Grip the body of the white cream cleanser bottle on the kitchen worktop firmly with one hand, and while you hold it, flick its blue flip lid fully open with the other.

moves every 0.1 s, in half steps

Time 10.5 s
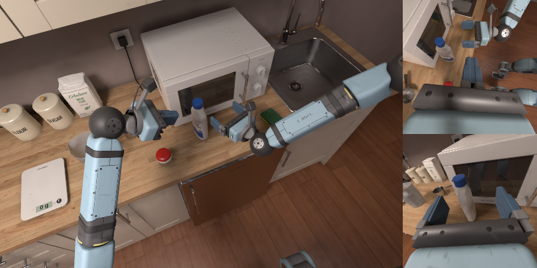C556 R510665380438505578579502562094e622603358 L478627349572552546551505414000e430661246

R436556495516516507500 L519518565496494490500
R450546494514514505500 L516516549496494494500
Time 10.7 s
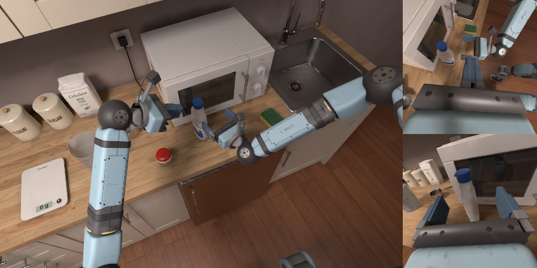C556 R503671379443499582582500557094e612612356 L480629356573551546553502415000e434661251

R466530496510510506500 L510510534498496496500
R482514499 L507504518500498496500
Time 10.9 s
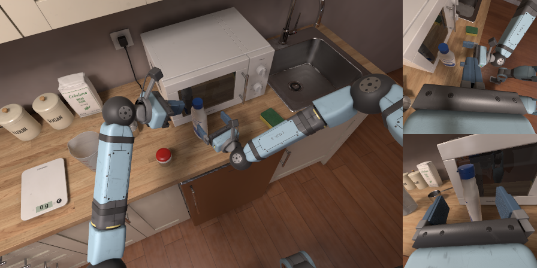C556 R500674378446495584584500554094e606617354 L481630359573550547554500416000e436661254

R494504500
hold
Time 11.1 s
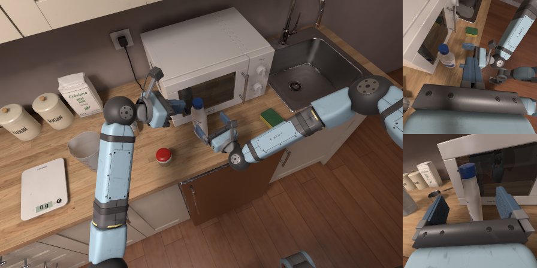C556 R500674379446495584584500554094e605618353 L481630360573550547554500416000e436661254

R500500500
hold
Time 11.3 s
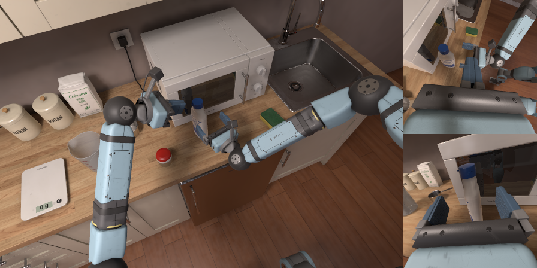C556 R500674379446495584584500554094e605618353 L481630360573550547554500416000e436661254

R494512510498500498500e488500497
R487526523496500496500
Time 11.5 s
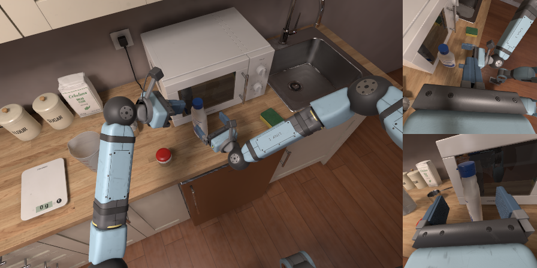C556 R499676380446496584584500554094e604618353 L481630360573550547554500416000e436661254

R476540535494502496500
R468556545492502494500 L498502500
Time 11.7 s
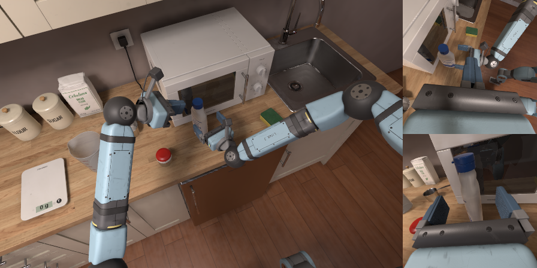C556 R496681385446499584584500554094e601621352 L481630359573550547554500416000e436661254

R466562552490502492500
R468562549490502494460
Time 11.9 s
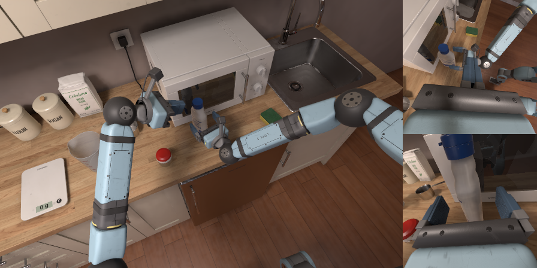C556 R492688391447504585585500553094e598625349 L481630360573550547554500416000e436661254

R474550541492500494460
R481536529494500496460
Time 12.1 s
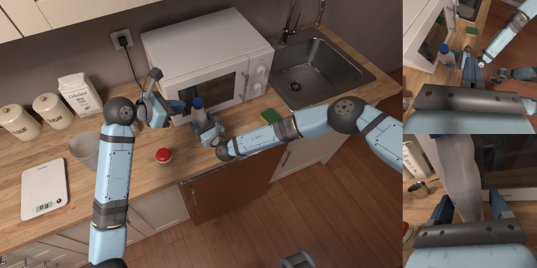C556 R489693395447507585585500553060e594630347 L481630360573550547554500416000e436661254

R489520517496500498460
R496508506498500498460
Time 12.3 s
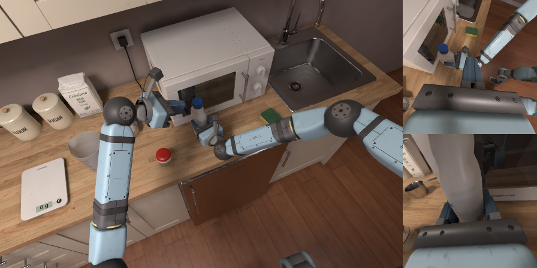C556 R488694396447508585585500553045e592632345 L481630359573550547554500416000e436661254

R500504500498500498490
R500504500498500500490 L500500502
R500504500498500500490
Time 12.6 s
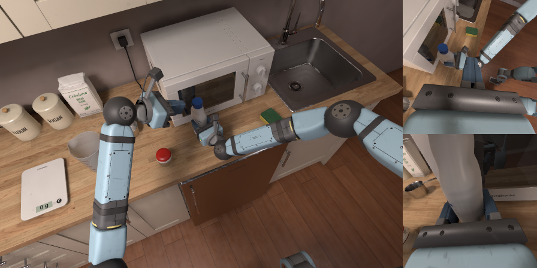C556 R488694396447508585585500553045e592632345 L481630359573550547554500416000e436661254

hold
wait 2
R500488498 L504510504
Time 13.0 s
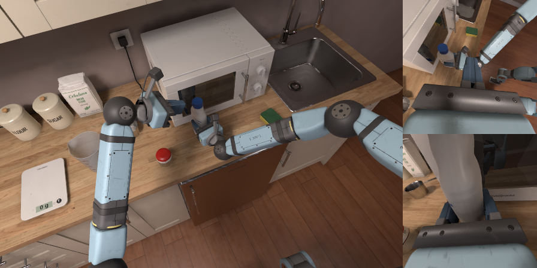C556 R488694396447508585585500553045e592632345 L481630359573550547554500416000e436661254

R504472494 L510522510502500498500
R511452487 L519532513504500494500
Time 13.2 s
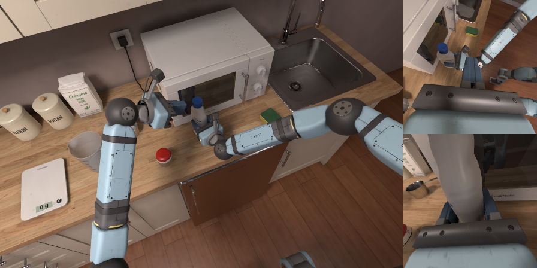C556 R489692396447509585585500553045e594630347 L482633361573549547554500416000e437663254

R523446477502500500500 L527538513504500494500
R538454458 L531548515506500494500
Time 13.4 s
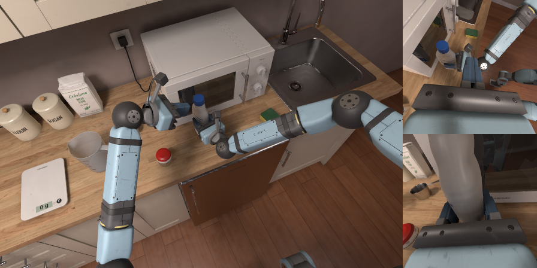C556 R491687393447509585585500553045e597625349 L485637362575546548554500416000e440666254

R552466446502498500500 L533554519506500492500
R552474444 L535558520506500490500
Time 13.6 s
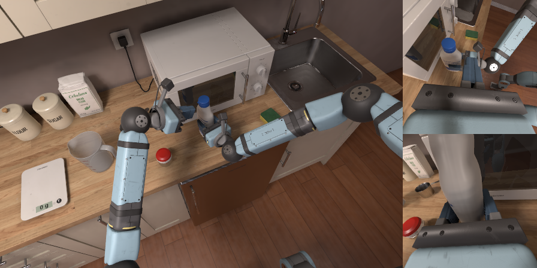C556 R497683387447509584585500553045e603622352 L489643364576543549554500416000e444669253

R546478452 L533556521506500490500
R532484465500498502500 L529548517506500492500
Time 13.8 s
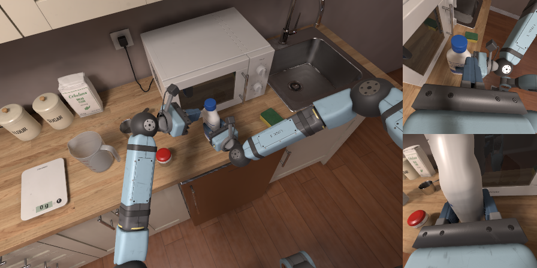C556 R502681381447509584584500554045e608620354 L492650367578539549554500416000e448673253

R521488477e512490505 L523540515506498494500
R509492488 L517528511
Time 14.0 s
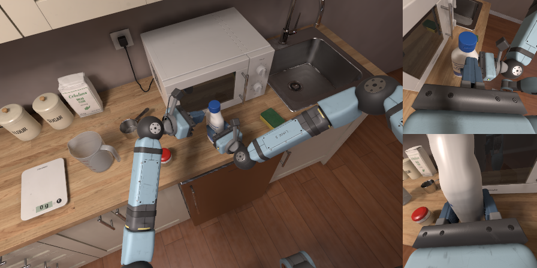C556 R504680378446509584584500554045e610619354 L495654369579536551554500416000e451676253

L510520506502500498500
L504508502
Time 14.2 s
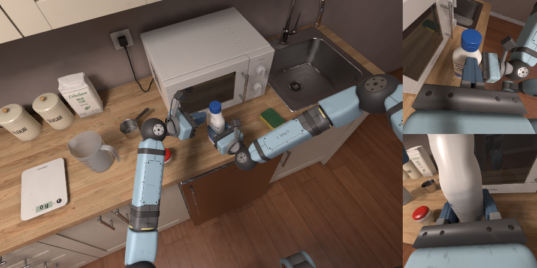C556 R505680378446509584584500554045e610618355 L496657369579535551554500416000e453677253

R500496500
hold
hold
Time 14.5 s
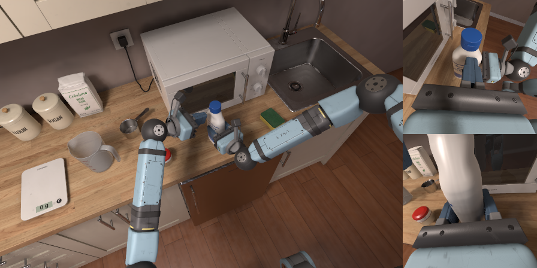C556 R505680378446509584584500554045e610618355 L496657370579534551554500416000e453677253

hold
hold
L511502512500498500500
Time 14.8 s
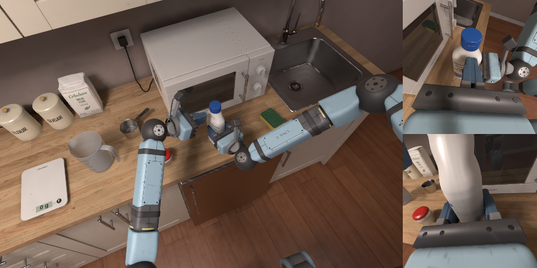C556 R505680378446509584584500554045e610618355 L496657370579534551554500416000e453677253

L519506521500496500500
L521504519
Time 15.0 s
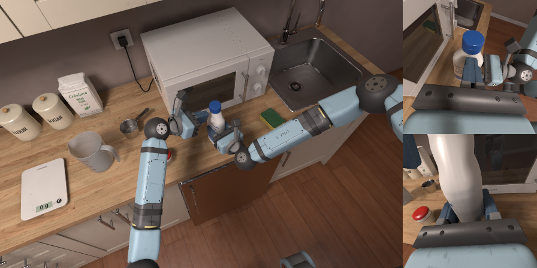C556 R505680378446509584584500554045e610618355 L498658372578534552555500417000e454677254

L517498511
R500498498502500500500 L510490506
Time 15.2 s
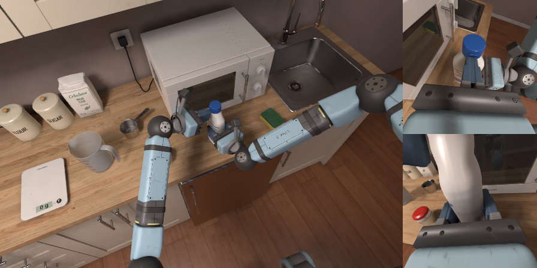C556 R505680378446509584584501554045e611618355 L500657374578534552556500417000e455677256

L506486502
L506482502
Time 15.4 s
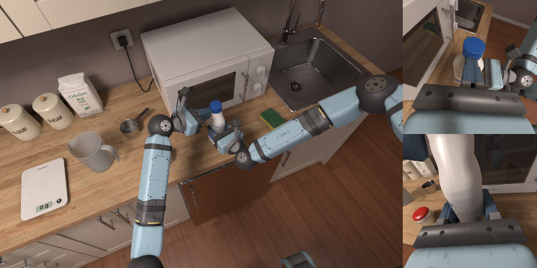C556 R505680378446509584584501554045e611619355 L500656374578534552556500417000e455676256

L506480502
R500500496 L506474502496500506500
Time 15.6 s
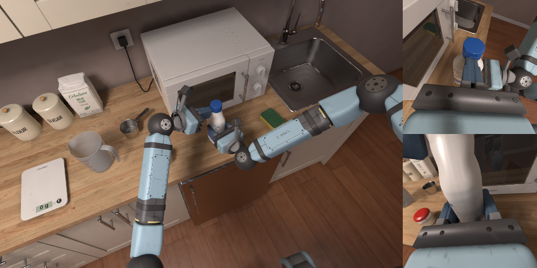C556 R505679379446508584584502554045e611619355 L501655374578535552556500417000e455676257

L506470502493500512500
L506470502487502521500
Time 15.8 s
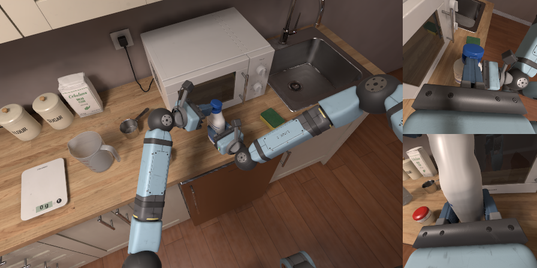C556 R505680378446509584584500554045e611619355 L501652374576540551556500417000e454673259

L508470504481500527500
L516472509481500529500
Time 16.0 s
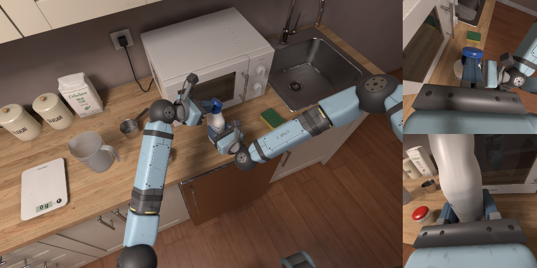C556 R505680378446509584584500554045e610618355 L502648375571551548556500417000e451667264

L525476515481500527500
L531484519481500527500
